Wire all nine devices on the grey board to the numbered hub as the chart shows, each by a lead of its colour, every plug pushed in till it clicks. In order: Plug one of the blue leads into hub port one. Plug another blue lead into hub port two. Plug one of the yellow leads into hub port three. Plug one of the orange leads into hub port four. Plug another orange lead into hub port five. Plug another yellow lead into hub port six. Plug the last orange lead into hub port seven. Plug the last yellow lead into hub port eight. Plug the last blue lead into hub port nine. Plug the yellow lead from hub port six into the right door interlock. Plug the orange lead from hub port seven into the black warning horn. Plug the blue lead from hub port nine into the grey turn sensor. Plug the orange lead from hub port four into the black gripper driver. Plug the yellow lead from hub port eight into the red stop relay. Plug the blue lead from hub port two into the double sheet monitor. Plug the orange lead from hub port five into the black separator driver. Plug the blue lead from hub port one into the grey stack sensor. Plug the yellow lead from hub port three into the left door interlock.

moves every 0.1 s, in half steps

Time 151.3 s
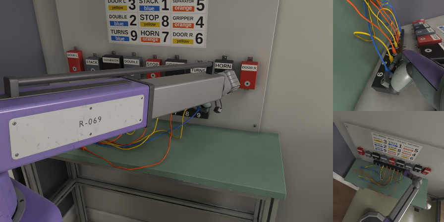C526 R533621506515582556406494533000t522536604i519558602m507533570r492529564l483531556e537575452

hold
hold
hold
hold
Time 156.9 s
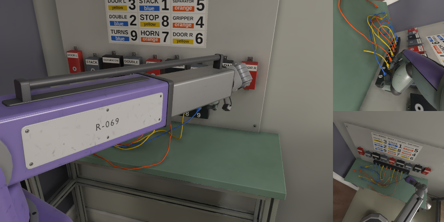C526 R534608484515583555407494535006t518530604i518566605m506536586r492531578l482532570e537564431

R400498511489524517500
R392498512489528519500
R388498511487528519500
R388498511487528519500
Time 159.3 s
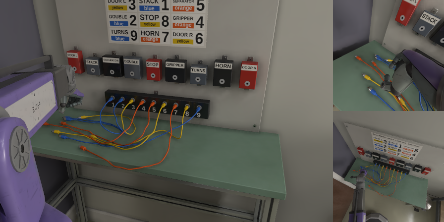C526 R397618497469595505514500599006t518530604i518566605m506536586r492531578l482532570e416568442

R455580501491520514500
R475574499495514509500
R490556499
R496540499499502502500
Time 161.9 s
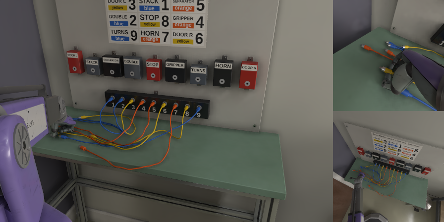C526 R384645500462593504525506597000t517534604i519561603m506536586r492531578l482532570e405591446

Rt500502500i500501501
Rt500501499i500498500r500500499
Rt501505497i501495498m500498496r500499496l501499497
Rt501508495i502491496
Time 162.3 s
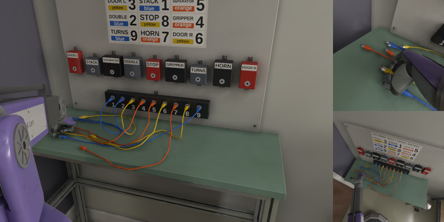C526 R384646500462593504525506597000t518535603i519560603m506535584r492531576l482532568e405591446

Rm500498496r500499496l502499496
Rt501510496i502491496m500498496r500499496l502500496
Ri501491496m500498496r500499496l502500496
Rm500499496r500499496l501499496
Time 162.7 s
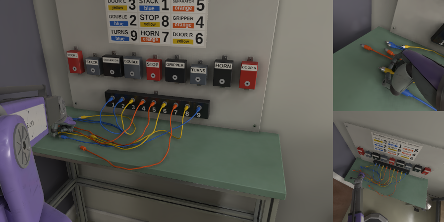C526 R384646499462593504525506597000t518536603i520559603m506533579r492530572l484531563e405591446

Rm500499496r500499496l500499496
Rt501509495m500499496r500499496l500499496
Rm500499496r500499496
R501498498m500499496r500499496l501500498
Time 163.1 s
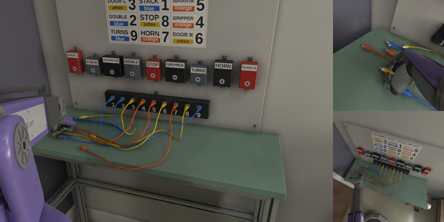C526 R384646499462593504525506597000t518536603i520559603m507532575r492528568l483530559e405591446

R501478496
R505452493m500500497r500500497l500501499
R513426481t501506497i501493497r500500497l500501499
R524412468t500503498i500496498m500501498
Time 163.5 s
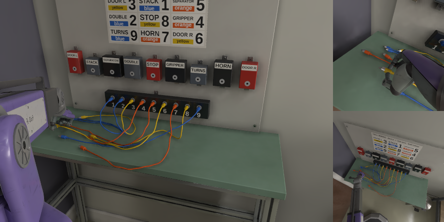C526 R385635497462593504525506597000t518536604i520559604m507532571r492528565l483531557e406584444

R540414446500508500500m500501498r500501498
R554426432500516500500t500504497i500494497
R571438432500524500500t500506496i501493496r500501498
R583446440497526501500t501507496i502492496
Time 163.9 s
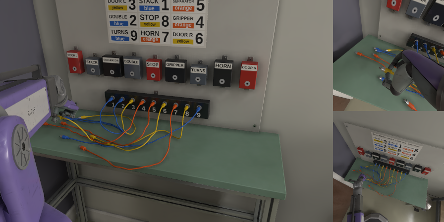C526 R397621485463593509537506593000t518536604i519560604m507533570r492529564l483531556e413570431

R594448451497528501500t501508496i502491495
R598450457498528499500t501509495i502490494
R600450464498528499500
R602454471498528499500
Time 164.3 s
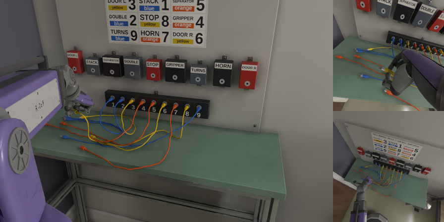C526 R417610476465592515554507584000t518536604i519559604m507533570r492529564l483531556e424561420

R606454476498528499500
R607458479498528499500
R610462482498528499500
R612466485499530497500
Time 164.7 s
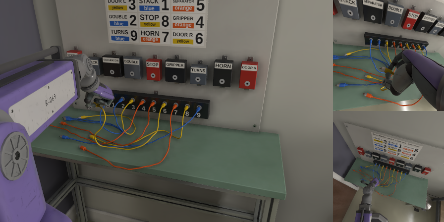C526 R439602473468592520569508572000t518536604i519559604m507533570r492529564l483531556e437554415

R613468487499528497500
R615472488498528499500
R614476490500528500500
R614480490501530498500
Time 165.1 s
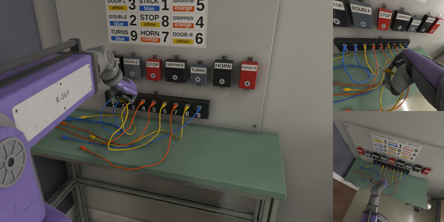C526 R462597470472593526582509557000t518536604i519559604m507533570r492529564l483531556e450549414

R616482491499530497500
R617482493498528499500
R618484496498528499500
R618486496499530497500
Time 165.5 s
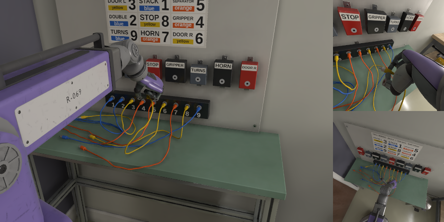C526 R486593469478593530592509539000t518536604i519559604m507533570r492529564l483531556e464546416

R615486499501530498500
R616486501501528498500
R618488502498528499500
R618490504498528499500
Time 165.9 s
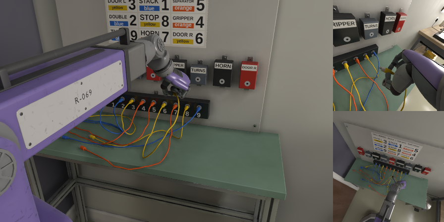C526 R510591470484593533597510520000t518536604i519559604m507533570r492529564l483531556e479544420

R617490506499528497500
R615492505499528497500
R614492507501528498500
R615494511500528500500
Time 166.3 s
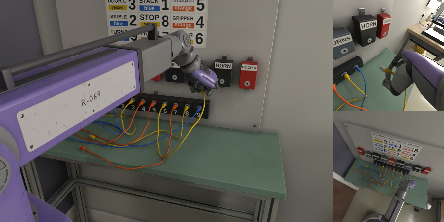C526 R534590471491593535600509501000t518536604i519559604m507533570r492529564l483531556e496542427

R615498518498530499500
R615500524499530497500
R609502533499528497500
R605502538501526498500
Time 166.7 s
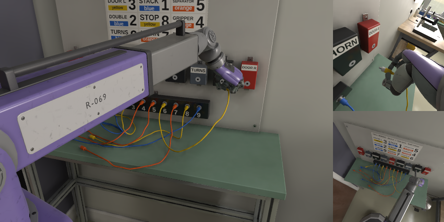C526 R557590477498594535598509481000t518536604i519559604m507533570r492529564l483531556e514542438

R592504539500518500500
R578504538501510498500
R559504532
R539502522
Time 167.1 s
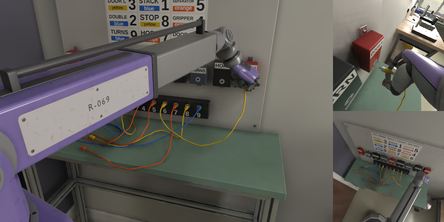C526 R572591484500594535596509475000t518536604i519559604m507533570r492529564l483531556e528543449

R519500511t501508496i501492495
R508498503t501504498i501495497
Rt501503498i501496498
hold
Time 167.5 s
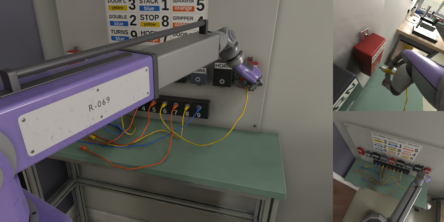C526 R573591485501594535596509475000t518536604i519560604m507533570r492529564l483531556e531543451

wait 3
R499498497
hold
hold
R500498500t500505497i501493496m500500501
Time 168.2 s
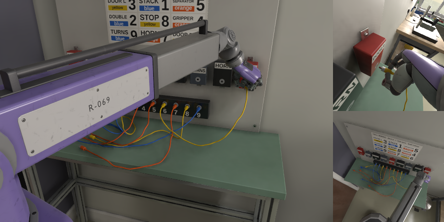C526 R573591485501594535596509475000t518536604i519560604m507533570r492529564l483531556e531543451

R502498505t500506497
R504498508
R504498508
R502498507
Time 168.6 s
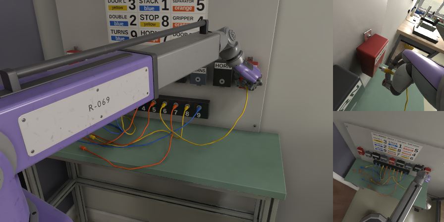C526 R574591487501594535596509475000t518536604i519559604m507533570r492529564l483531556e531544452

R502498507
hold
Rt501507496i502492495m500500499
Rt501509495i502491494
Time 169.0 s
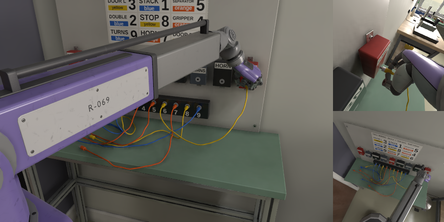C526 R574591488501594535596509475000t518536604i519559603m507533570r492529564l483531556e532544453

Rt501510494i502489493
Rt501512494i502488493
R500498500t502513492i503487492
Rt502515491i503486491
